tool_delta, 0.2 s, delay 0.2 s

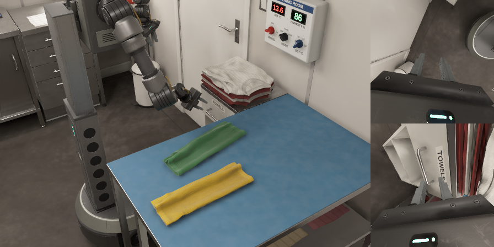R 47 1152 1790, 64 66 38, 57 -75 34, 32. L -234 979 2247, 23 97 12, -64 24 -73, 38. Base. Camera 1959, -2 58 82, 100 4 0

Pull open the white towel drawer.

R501488511497500500496 L500500500
